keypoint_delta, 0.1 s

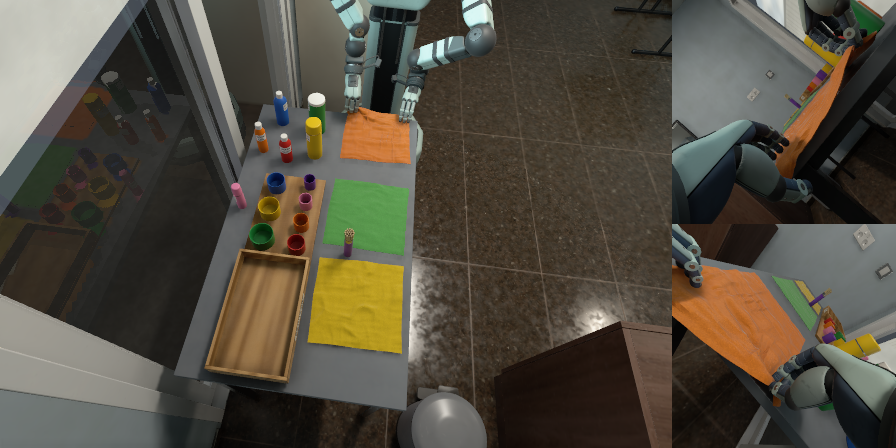R 78 955 1028, -1 100 -7, -8 -7 -99, 0, tips 14 36 103, 18 49 105, 4 47 104, -11 44 102. L 256 988 1015, -18 79 -58, 22 61 76, 51, tips 13 -8 105, 18 -71 105, 3 -72 105, -10 -69 102. Base. Camera 971, 1 87 50, 100 -1 0

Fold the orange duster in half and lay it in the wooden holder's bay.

R500500500t501514494i499489496m500498499r500500500 L500499497497493491501501504t500496500i500505500m500505500r500503500
